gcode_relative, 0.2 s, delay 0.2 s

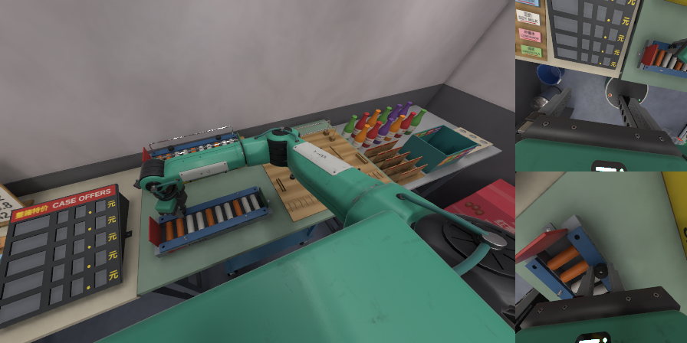R 505 122 895, -1 -1 -100, 92 -39 -1, 25. L 352 414 1173, 0 0 -100, 0 -100 0, 110. Base. Head -22 50. Camera 126 -26 1475, 59 -24 -77, -37 -93 0

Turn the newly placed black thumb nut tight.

T1 G91 G1 X0.1 Y0.1 Z0.0 A-0.4 B0.0 C-20.5 S15.4
